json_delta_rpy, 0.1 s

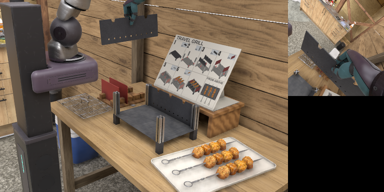R 433 112 481, 1 6 -100, -22 97 5, 0, tips 17 40 123, 21 53 126, 4 49 125, -12 46 121, -27 49 109. Base. Camera -404 -1077 686, 57 73 -37, 79 -61 2

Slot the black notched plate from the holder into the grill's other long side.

{"arm": {"position": {"x": -6.7, "y": -11.5, "z": -4.5}, "rotation": {"roll": 0.0, "pitch": 0.0, "yaw": 4.9}}}
